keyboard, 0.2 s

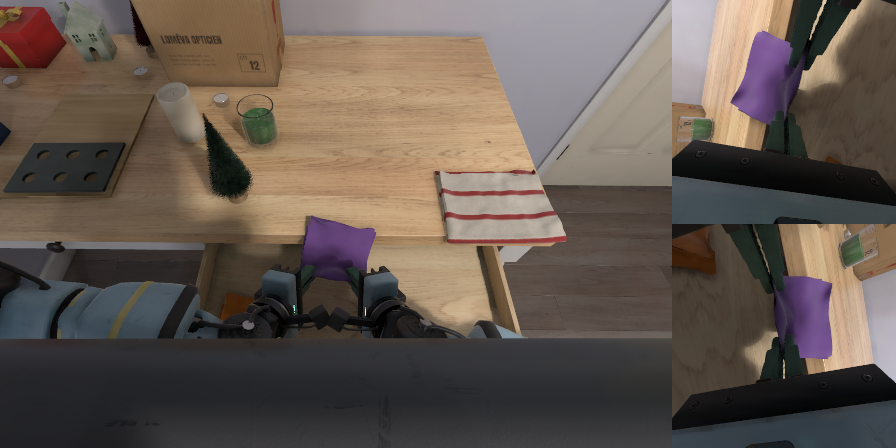R 32 576 241, -35 56 75, 0 -80 60, 5. L -51 575 245, 35 56 75, 0 80 -59, 3. Base. Head 0 58. Camera 1336, 0 85 53, 100 0 0

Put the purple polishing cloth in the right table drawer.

R> f11 s11 k4 x2 L> f12 s11 k4 x3
